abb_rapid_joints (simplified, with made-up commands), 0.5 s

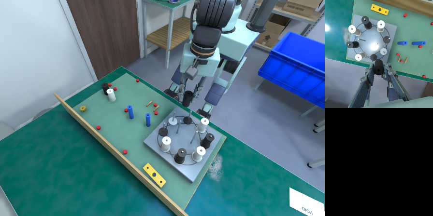R joints -5 24 11 123 -9 33 -7, 415 101 193, 1 0 -100, 50 -87 1, 29. Torso joints 308. Base. Camera 760 233 589, -49 -34 -80, -63 77 6
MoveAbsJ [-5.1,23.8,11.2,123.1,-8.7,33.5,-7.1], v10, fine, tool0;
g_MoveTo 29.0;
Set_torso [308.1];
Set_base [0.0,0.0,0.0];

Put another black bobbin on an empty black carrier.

MoveAbsJ [-8.7,26.4,11.7,123.8,-10.4,30.6,-5.6], v80, fine, tool0;
g_MoveTo 0.1;
Set_base [-0.1,-0.1,0.0];
